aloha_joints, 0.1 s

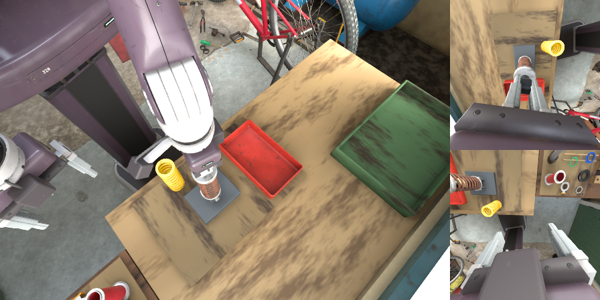R joints 10 3 33 118 0 27 -10, 336 -238 333, -1 0 -100, 0 -100 0, 94. L joints -30 42 22 74 1 43 95, 468 -53 274, -1 0 -100, -90 43 0, 20. Torso joints 874. Base. Camera 620 -158 721, -27 31 -91, 81 59 -4
[-0.532, 0.734, 0.379, 1.285, 0.010, 0.744, 1.653, 0.21, 0.172, 0.051, 0.575, 2.054, -0.005, 0.472, -0.168, 1.00, 0.874, 0.000, 0.000, 0.000]

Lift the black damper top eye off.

[-0.532, 0.734, 0.376, 1.280, 0.005, 0.758, 2.136, 0.00, 0.171, 0.051, 0.575, 2.054, -0.006, 0.471, -0.166, 1.00, 0.874, 0.000, 0.000, 0.000]
